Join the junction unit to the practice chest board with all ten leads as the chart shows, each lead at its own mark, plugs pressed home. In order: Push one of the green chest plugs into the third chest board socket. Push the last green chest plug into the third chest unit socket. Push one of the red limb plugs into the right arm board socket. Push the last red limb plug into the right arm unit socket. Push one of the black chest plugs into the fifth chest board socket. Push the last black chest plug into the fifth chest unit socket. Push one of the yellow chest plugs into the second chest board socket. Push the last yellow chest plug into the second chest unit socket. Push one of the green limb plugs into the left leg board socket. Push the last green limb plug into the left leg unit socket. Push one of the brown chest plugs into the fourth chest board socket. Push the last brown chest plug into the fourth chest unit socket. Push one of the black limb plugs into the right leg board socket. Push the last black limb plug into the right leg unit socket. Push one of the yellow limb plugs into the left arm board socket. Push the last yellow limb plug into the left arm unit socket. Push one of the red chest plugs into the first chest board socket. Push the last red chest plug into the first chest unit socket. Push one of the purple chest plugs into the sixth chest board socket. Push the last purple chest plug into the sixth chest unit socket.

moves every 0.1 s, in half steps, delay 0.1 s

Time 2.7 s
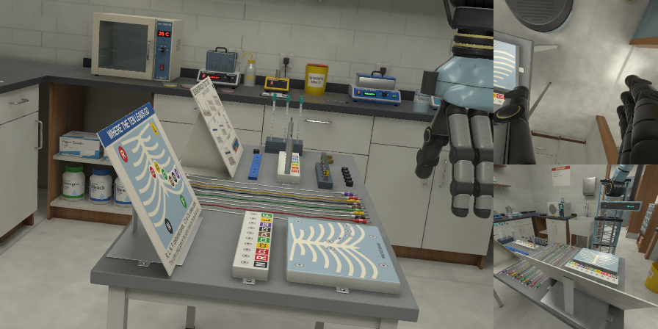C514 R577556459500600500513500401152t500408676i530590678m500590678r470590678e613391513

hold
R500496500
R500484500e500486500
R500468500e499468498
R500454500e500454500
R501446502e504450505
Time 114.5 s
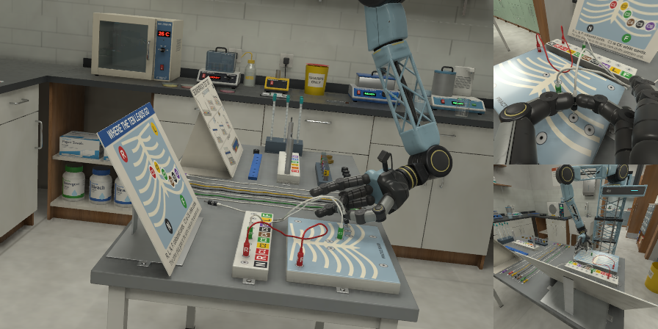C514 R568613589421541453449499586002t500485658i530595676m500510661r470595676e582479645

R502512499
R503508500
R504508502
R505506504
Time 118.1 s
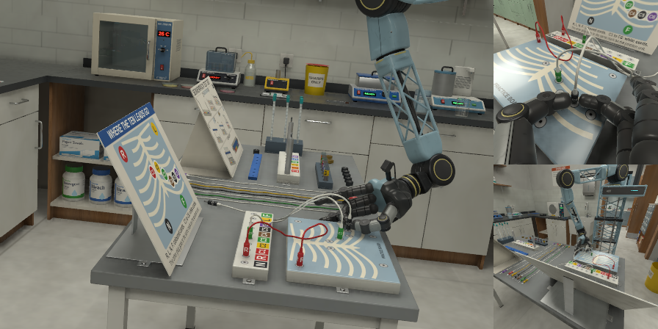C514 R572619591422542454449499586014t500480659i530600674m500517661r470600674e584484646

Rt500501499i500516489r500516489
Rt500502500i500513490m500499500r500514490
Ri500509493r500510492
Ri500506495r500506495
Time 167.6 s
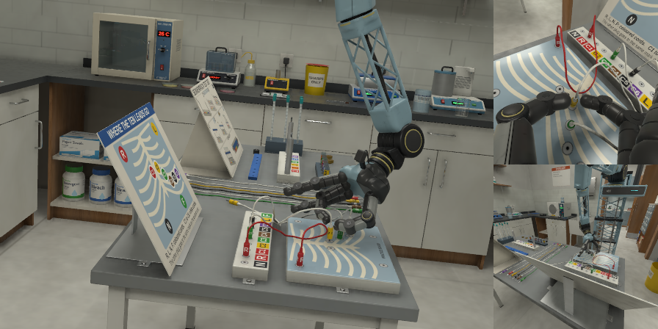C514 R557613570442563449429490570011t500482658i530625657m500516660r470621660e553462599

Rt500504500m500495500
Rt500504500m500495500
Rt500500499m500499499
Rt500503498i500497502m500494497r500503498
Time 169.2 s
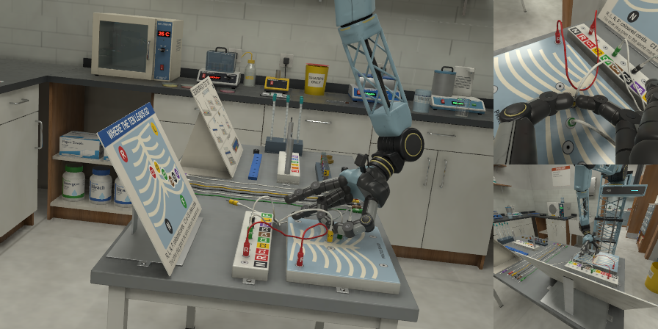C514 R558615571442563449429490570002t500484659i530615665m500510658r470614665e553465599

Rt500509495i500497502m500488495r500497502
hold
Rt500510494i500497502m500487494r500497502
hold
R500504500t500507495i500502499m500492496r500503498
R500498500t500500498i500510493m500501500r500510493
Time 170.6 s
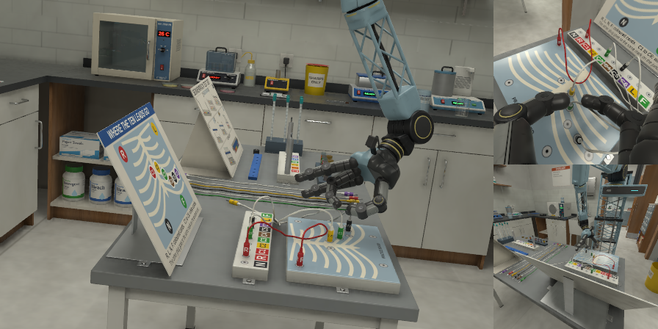C514 R564605578441564450429490570016t500479658i530624657m500519660r470624657e554457603

R509496509r500501500
hold
hold
hold
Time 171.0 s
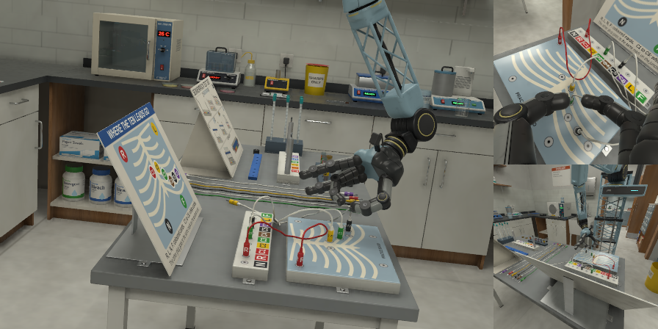C514 R566604579441563450429490570016t500479658i530624657m500519660r470625656e555457605

hold
R497494502505496496500t500497500m500503500
R491484509509490491500t500496500m500504500
R479468518518478484500
R466458528529468479500
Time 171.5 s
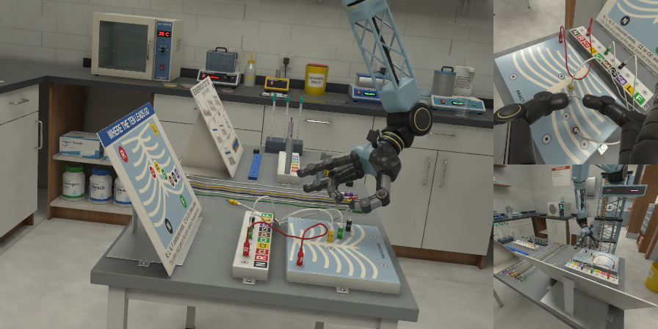C514 R565602580446567449426490566021t500476658i530624657m500521660r470625657e554453602

R449448539540456476500
R439446549547446476500e496380349
R422456567550432481500e500414354
R406472581552418487500e499460370
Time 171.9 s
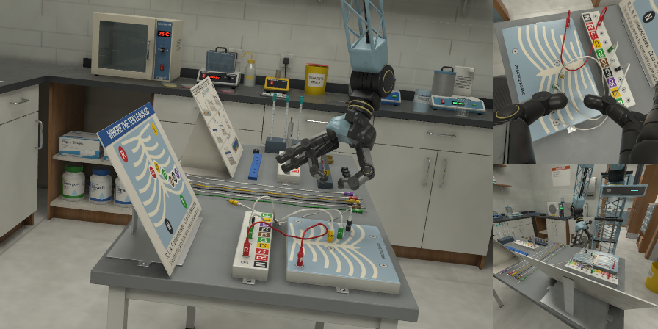C514 R556593589473586457407489536024t500475658i530624657m500522660r470625657e552431580

R394488595549410496500e494502400
R388496601544406503500
R390500603536406508500
R389500603532406514500
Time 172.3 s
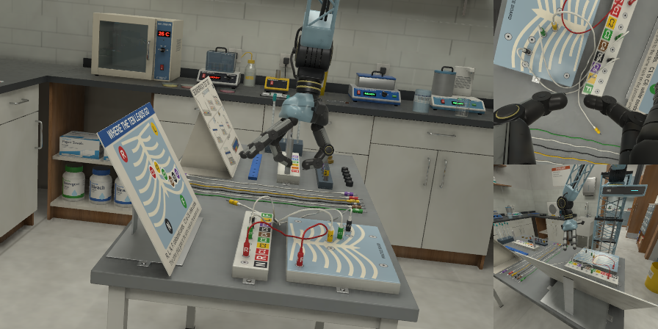C514 R536590608496597476405489472024t500475658i530624657m500522660r470625657e551428560

R392500606525408517500
R392500606517410517500
R395504604512418513500
R400510598507428510500
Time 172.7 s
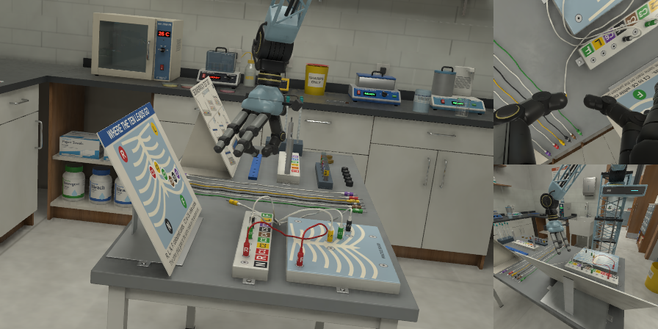C514 R514590629497599488442488419024t500475658i530624657m500522660r470625657e549437563

R417520580503442508500
R439536562501458504500
R461538541501474504500
R476530525500486503500
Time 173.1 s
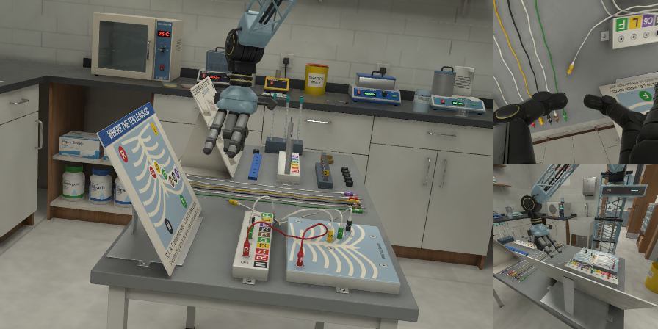C514 R499595644499599488476489404024t500475658i530624657m500522660r470625657e548451577

R488516511
hold
R500502500501500502500
hold
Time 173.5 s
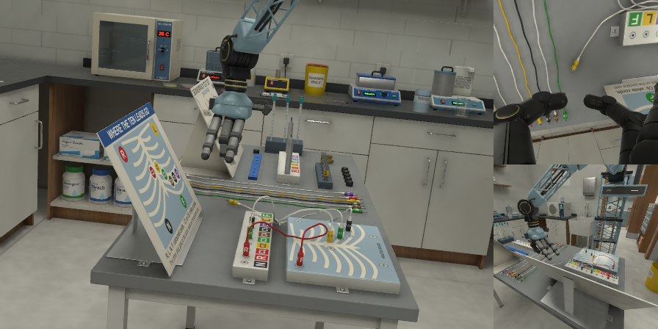C514 R497599647499599488480488403024t500475658i530624657m500522660r470625657e548457581

hold
R503508498500502500500
R510520493500506500500
R519540486500512500500
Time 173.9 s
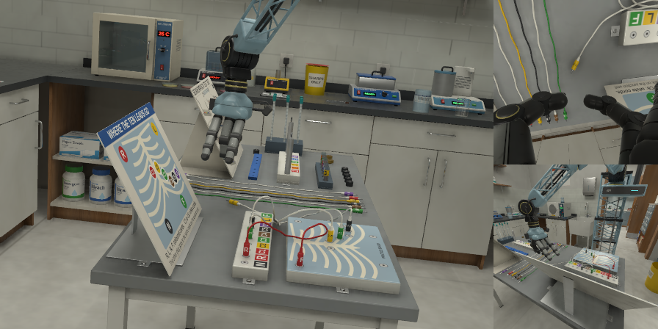C514 R497599646498599488479488403024t500475658i530624657m500522660r470625657e548457581

R526556481500518500500
R532576476500520500500
R535588477500520500500
R524586482501516502500
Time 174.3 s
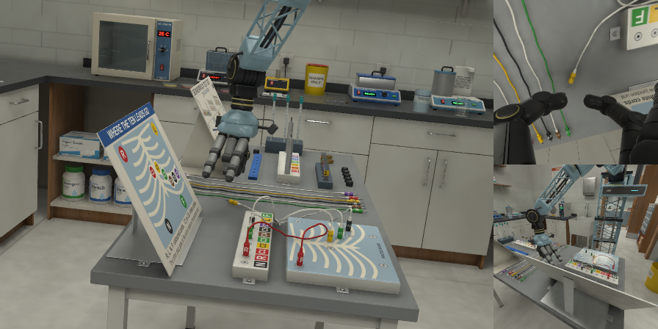C514 R502612642497599489468488406024t500475658i530624657m500522660r470625657e548462579

R513572491e504544512
R505552496501504502500
R503536500
R500522500500500500500
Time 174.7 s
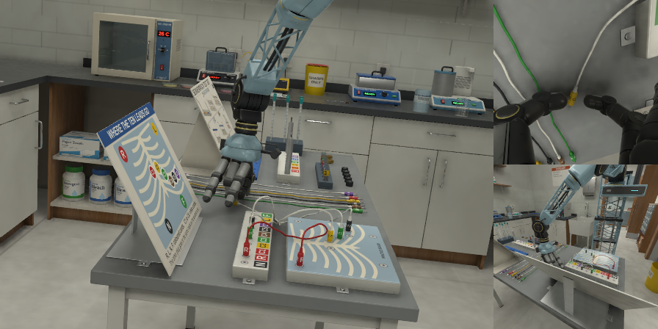C514 R505625641496599489462489408024t500475658i530624657m500522660r470625657e548471581

R500516500
hold
R500504500
hold
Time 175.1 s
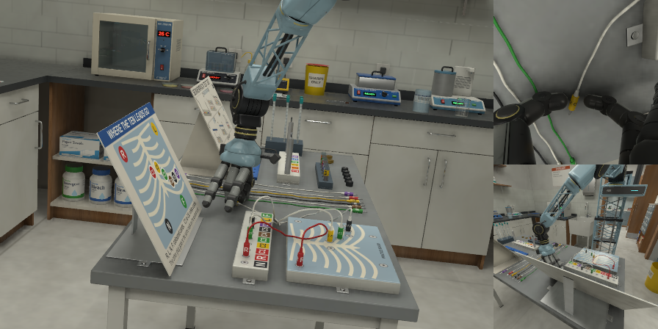C514 R505628641496599490462489408023t500476657i530624657m500522660r470625657e549475581

hold
Rt500502502m500498500
Rt500505501m500495500
Rt500505501m500495500
Rm500495500
R500502497t500503501m500495500
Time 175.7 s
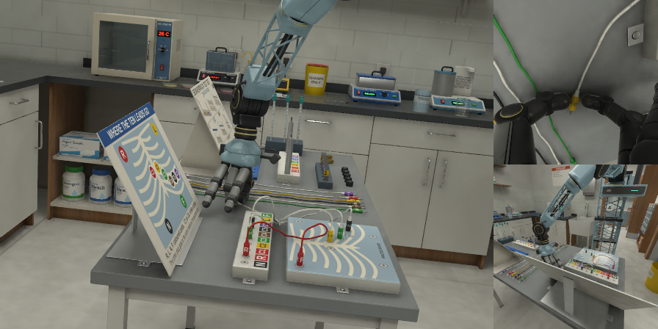C514 R505628641496599490462489408015t500480657i530624657m500518660r470625657e549475581

Rm500495500
Rt500503501m500495500
Rt500503501m500494500
Rt500499500m500499499
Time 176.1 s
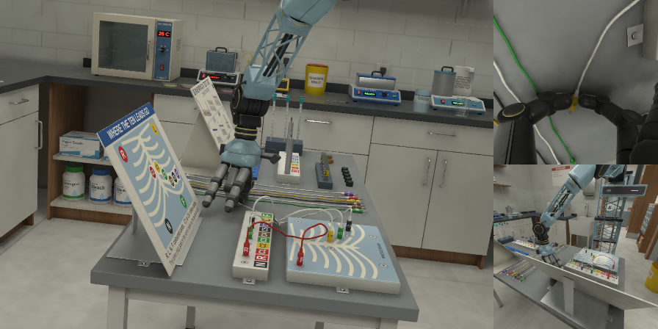C514 R505628641496599490462489408007t500483658i530624657m500513661r470625657e549475581

Rt500501498i500498502m500495496r500498502
Rt500503498i500496504m500493496r500497503
R500498500i500495504m500494498
R500490500i500495504r500497502
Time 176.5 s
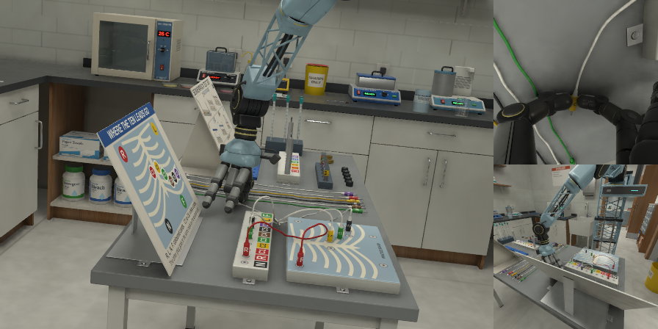C514 R505628641496599489462489408005t500483657i530622659m500511659r470623659e549475581

R500482500
R499472498t500504499i500498502m500495498r500499501
R499456498i500497502m500494497r500496503
R500446500t500505498i500497502r500494504
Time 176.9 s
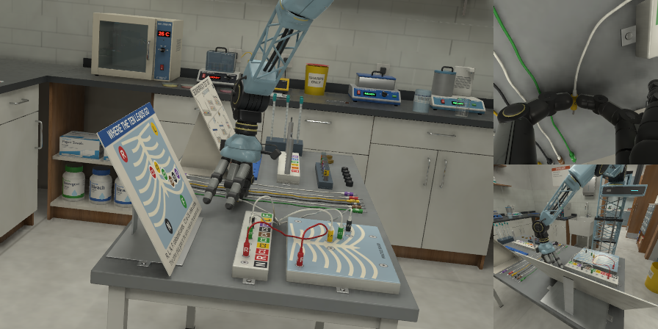C514 R505624641496599489462489408004t500483658i530618663m500511660r470621660e548472581

R500448500t500505497i500497502m500492496r500497503
R502462499t500506497i500498501m500491496r500497502
R500478500
Rt500507496i500498502m500490494r500497502
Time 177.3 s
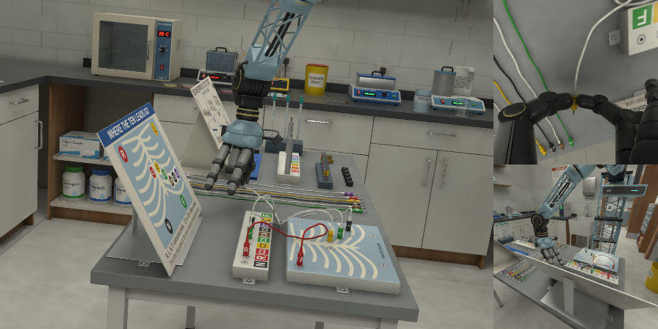C514 R505615640496599489462489408003t500484658i530614665m500511660r470615665e548464578

Rt500508496i500498502m500489494r500497502
Ri500497502m500488493
hold
R502496496t500509495i500498501m500486492r500497502
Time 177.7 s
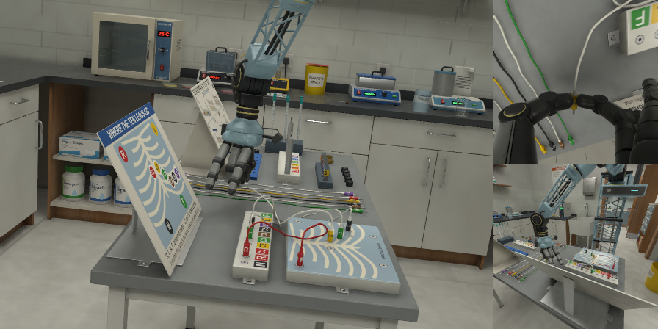C514 R505614641496599489462489408003t500484658i530611667m500511661r470612667e548463578

R502488493498502497500
R504472482497506492500t500510494i500498501m500485491r500497502
R506456468495510486500
R509440449493516480500t500511494i500497502m500483490r500497502
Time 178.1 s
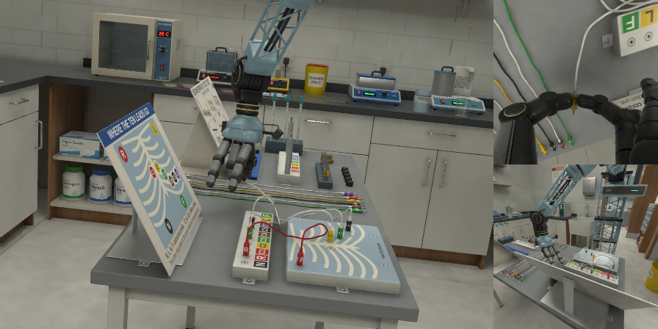C514 R505611638499599488459489409003t500484658i530609668m500511661r470609669e547462577

R515430429490522473500
R520436406484528465500t500512493i500497502m500482489r500497502
R528460383478534459500e497498462
R532486370474536457500t500512492i500497502m500481487r500497501
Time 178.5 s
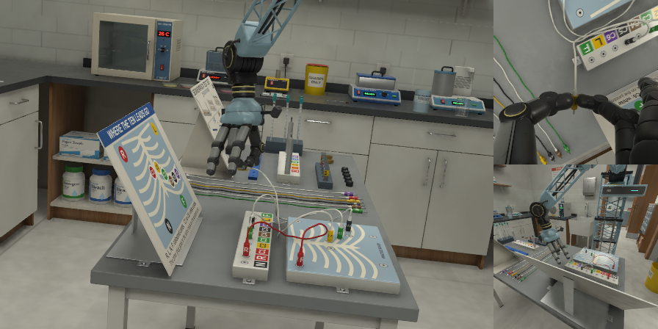C514 R509598623515597479443491418003t500485658i530606670m500511661r470606671e547455566

R531500363471536460500
R527504361467536462500t500513492i500497501m500479487r500498501
R515504358464538464500
R506504359461538467500t500514491i500498501m500478485r500498501
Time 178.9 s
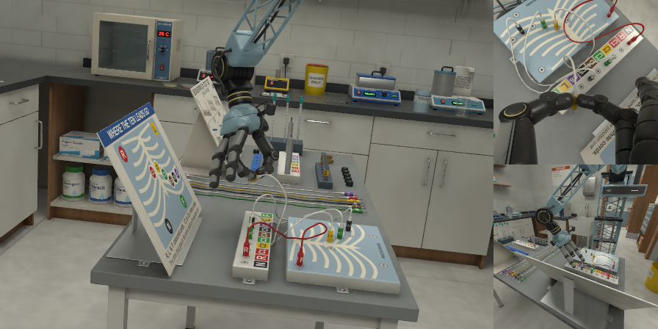C514 R515597595530584456423495437003t500485658i530603672m500511661r470604672e546458561

R501506358459540471500
R499508362460538475500t500515490i500498502m500477484r500497502
R494510370463534480500e501532519
R494520390468528484500t500516490i500497502m500475483r500497502e503536518
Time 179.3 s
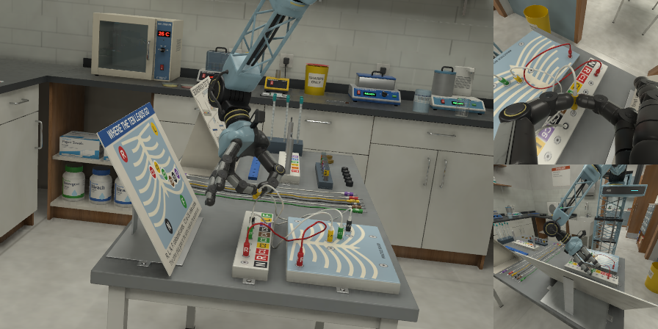C514 R515598566530564429408498460003t500485658i530602673m500511661r470601673e546464562

R493534416477520489500e503542515
R495536442484514495500t500516489i500498501m500474481r500497501
R497528462490508497500
R499516481t500517488i500498501m500473480r500498501
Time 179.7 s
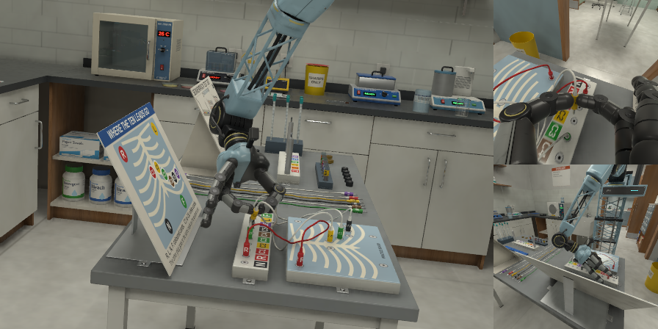C514 R514604550524551418404500472003t500485658i530599675m500511661r470598675e547472564

R500508493498502501500
R500504500498502501500i500498501r500498501
hold
R500500500
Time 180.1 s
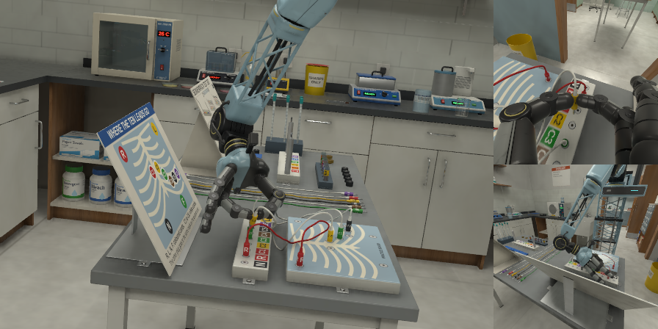C514 R514605549523550417404500473003t500485658i530597675m500511661r470596676e547475565

hold
R500502500
R501514504
R500528510
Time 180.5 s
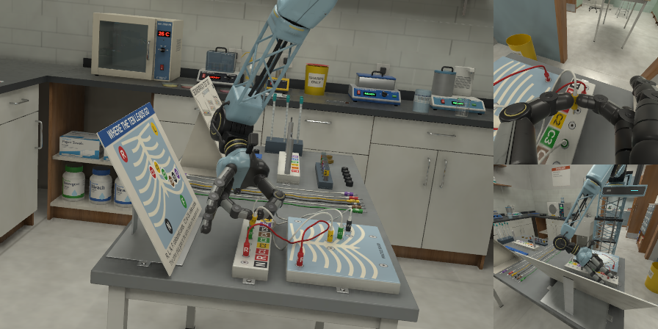C514 R513606549523550417404500473003t500485658i530597676m500511661r470595676e547475565

R498538511
R498540511
R499532506
R501522502
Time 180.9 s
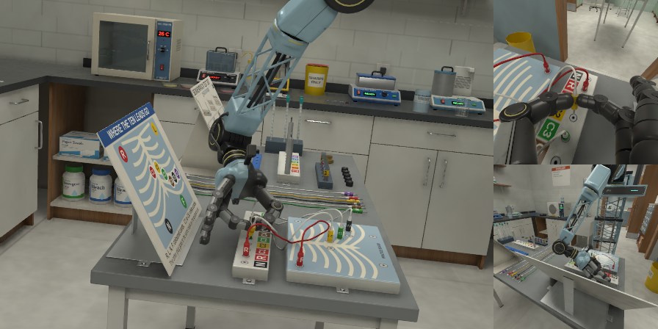C514 R513613551524550417404500473003t500485658i530597676m500511661r470595676e548482567

R500514497
R500512500
R498510501
R499508506
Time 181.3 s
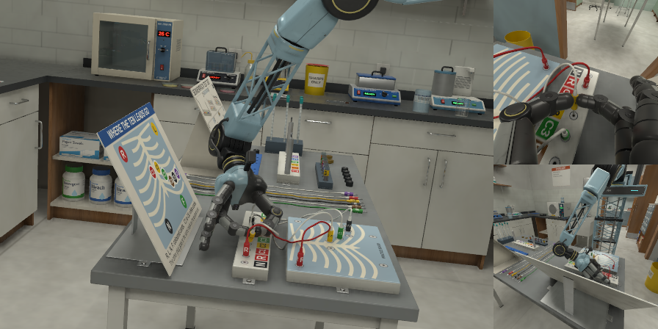C514 R513616551523550417404500473003t500485658i530597676m500511661r470595676e549485568

R498506507
R498504511
R498504514
R496504518
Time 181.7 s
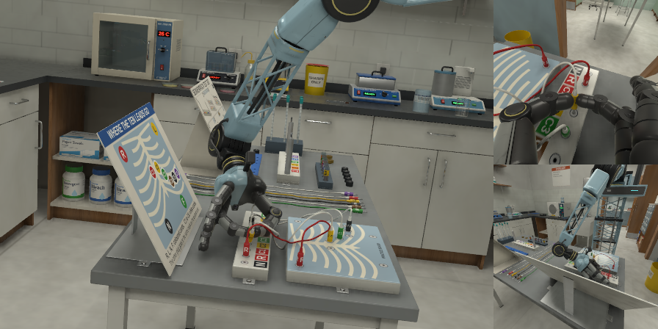C514 R513616552523550417404500473002t500485658i530597676m500510661r470595676e549486569

R494504519
R495504521
R495504521
R496504518
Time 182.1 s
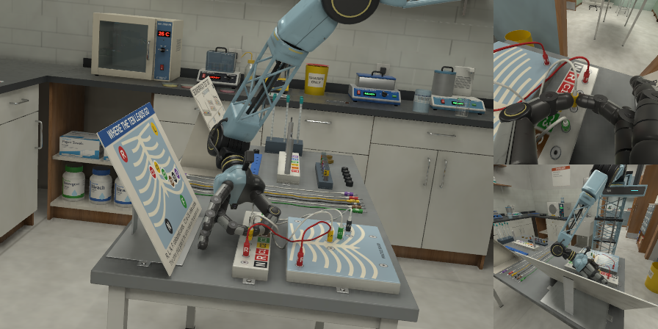C514 R512616554523550417404500473003t500485659i530597676m500511661r470595676e549487570

R496504515
hold
hold
Ri500498500m500472479r500499500
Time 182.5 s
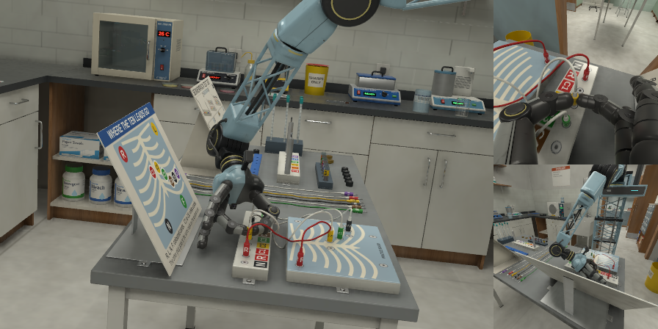C514 R512616555523550416404500473003t500484659i530597676m500511662r470595676e550488572

hold
R499502506
R500502497
R501504494
R500508497
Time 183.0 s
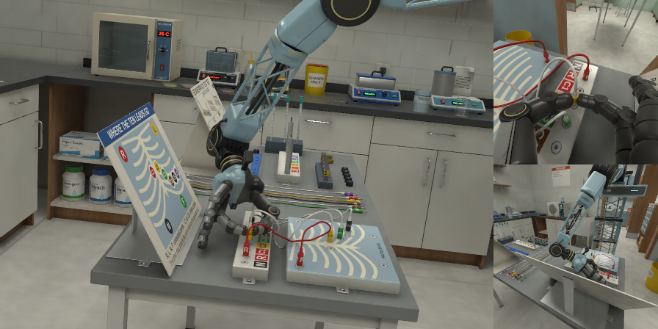C514 R512616555523550416404500473003t500484659i530595676m500511662r470594676e550488571

R500510500
R500510503
R499510506
R499512506
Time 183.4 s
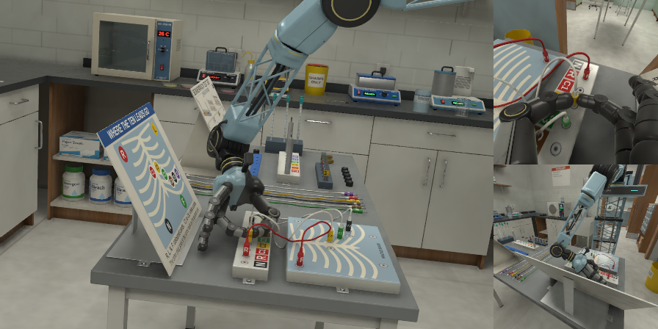C514 R512617555523550417404500473003t500484659i530595676m500511662r470594676e550489571

R499512506
hold
hold
hold
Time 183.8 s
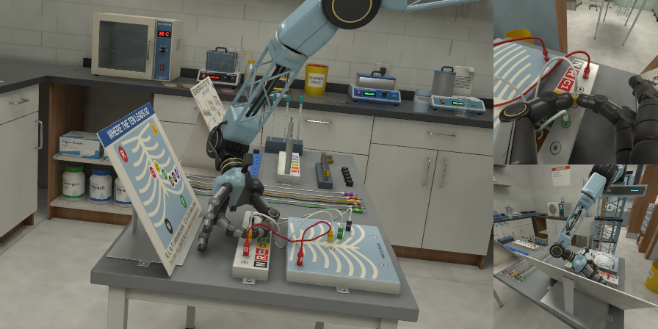C514 R512618555523550417404500473003t500484659i530595676m500511662r470594676e550490571

Rt500509494m500484490
Rt500499500m500499500
Rm500501500
hold
Rt500499500m500501500
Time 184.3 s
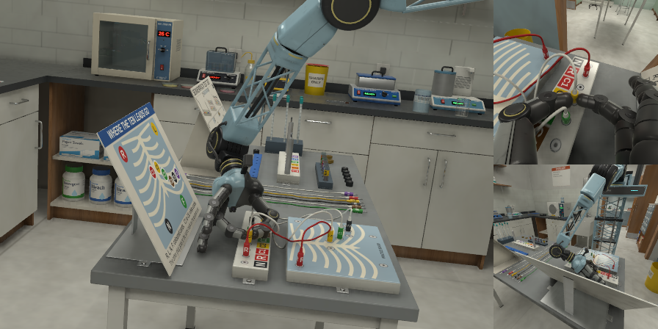C514 R512619556523551417404500473005t500483659i530595676m500511662r470594676e550490572

Rt500498500i500502499m500502500r500502499
Rt500495500i500504498m500506500r500504498
Rt500494500i500514492m500509499r500516491
Rt500497499i500517491m500506498r500520489
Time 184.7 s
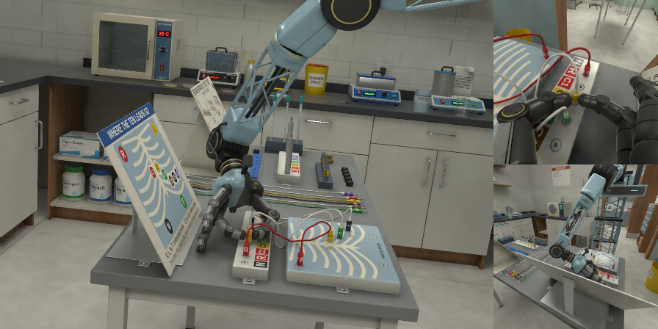C514 R512619556523551417404500473011t500481659i530598674m500515662r470597675e550490572

Ri500520487m500502498r500517490
Ri500515489m500500499r500512492
Rt500501500i500511492m500499500r500510492
hold
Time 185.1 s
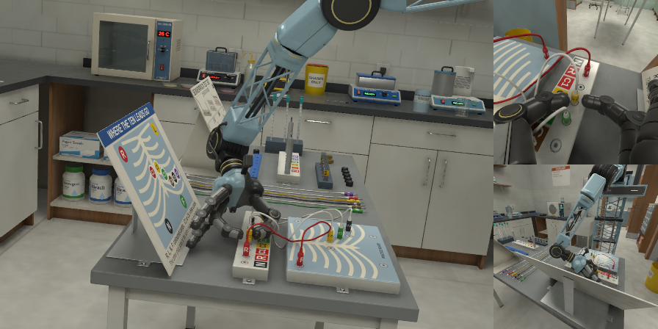C514 R512619556523551417404500473017t500479658i530619661m500519660r470618663e550490572

Ri500503498r500505496
Ri500501499
Rr500501499
R499494498503500500500
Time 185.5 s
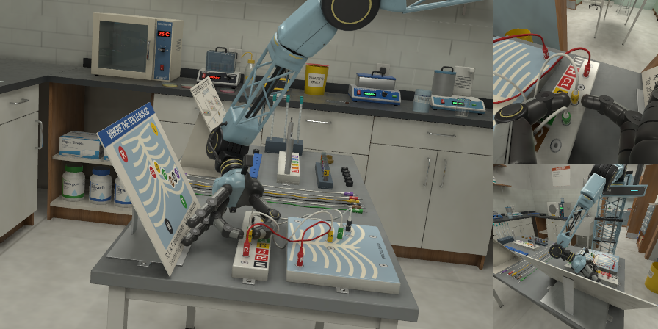C514 R512619556523551417404500473016t500479658i530624658m500518660r470625657e550490572

R500482497511500502500i500502498
R501470494520500503500
R502466493522500503500
R504474495518500504500
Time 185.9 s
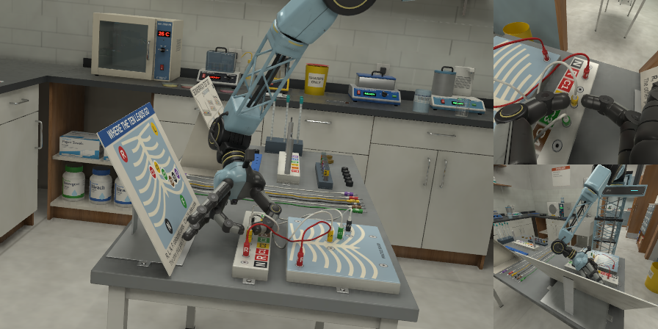C514 R512615555522558422404501474016t500479658i530623659m500518660r470624657e548483567

hold
R501496502504498499500
R498498501502498499500
hold
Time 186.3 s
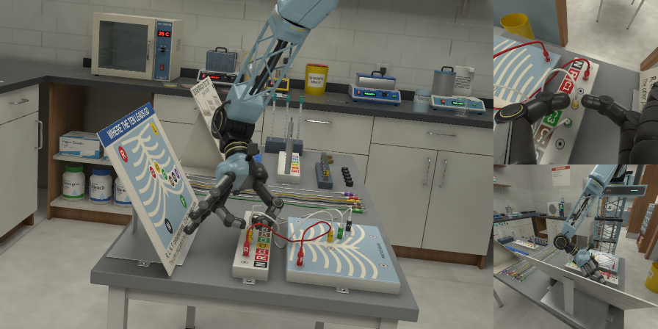C514 R512613555521563426404501474016t500479658i530623659m500518660r470624657e547475561

hold
hold
Rt500504500i500502498m500497500
Rt500505500m500495500
Rt500505500m500495500
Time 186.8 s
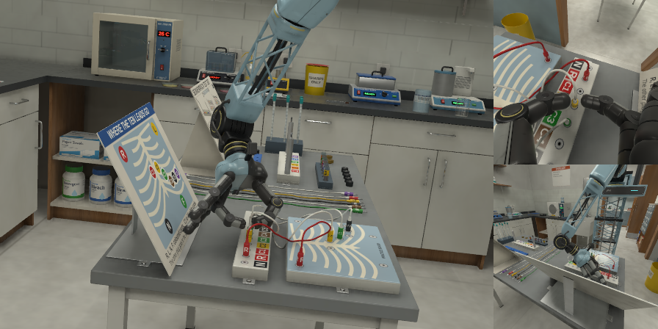C514 R512613555522563426404501473013t500481658i530623659m500517660r470624657e547475560

Rt500504500m500495500
Rt500504500m500495500
Rt500504500m500495500
Rt500504500m500495500
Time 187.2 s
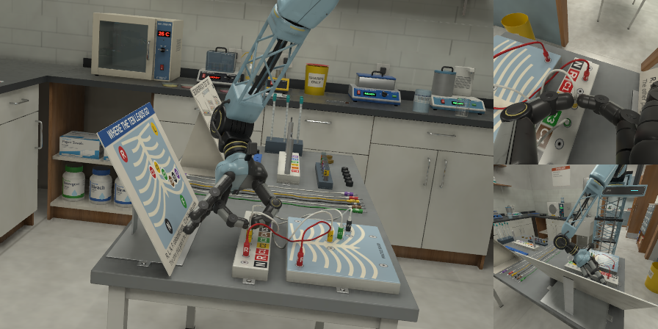C514 R512613555522563426404501473002t500486658i530622659m500511660r470624657e547475560

Rt500505500m500495500
Rt500503498i500502498m500494497r500499501
Rt500504497i500500499m500493496r500496503
R500506500t500505496i500499501m500492495r500494505
